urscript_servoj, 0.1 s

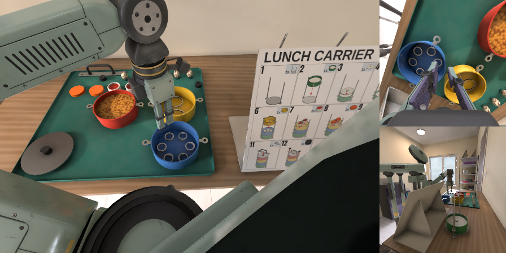R joints -50 111 60 133 54 95 -1, 485 -125 95, 0 0 -100, 100 1 0, 22. Torso joints 618. Base. Head -33 55. Camera 217 -39 436, 48 -31 -82, -54 -84 0
servoj([-0.8716, 1.9456, 1.0399, 2.3161, 0.9346, 1.6664, -0.0213])
rq_move(208)
set_torso([0.618])
set_base([0.000, 0.000, 0.0000])
set_head([-0.5758, 0.9583])

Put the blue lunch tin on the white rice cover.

servoj([-0.8846, 1.9595, 1.0472, 2.3175, 0.9352, 1.6576, -0.0677])
